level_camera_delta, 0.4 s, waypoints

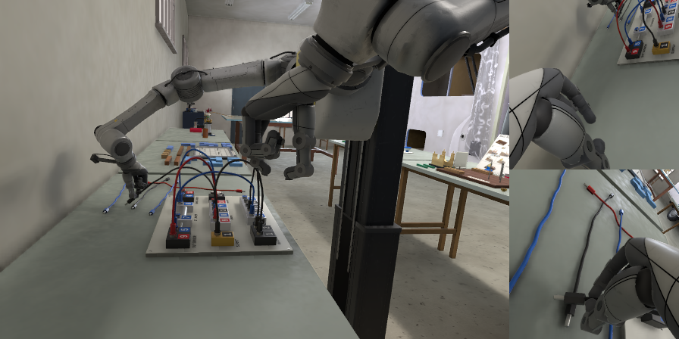R -409 357 1163, 13 99 -1, 11 0 99, 0, tips 18 43 123, 19 60 125, 7 47 69, -11 45 61. L 36 97 448, 0 100 0, 80 0 -59, 12, tips 16 -31 122, 18 -71 123, 6 -47 80, -11 -44 71. Base. Camera 400, 1 20 98, 100 -5 0

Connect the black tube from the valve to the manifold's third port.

R558452521497528481500t504527485i506473481m500500499r500501499 L500500500500500500501t501500500i500500500m500500500r500500500 B500500500
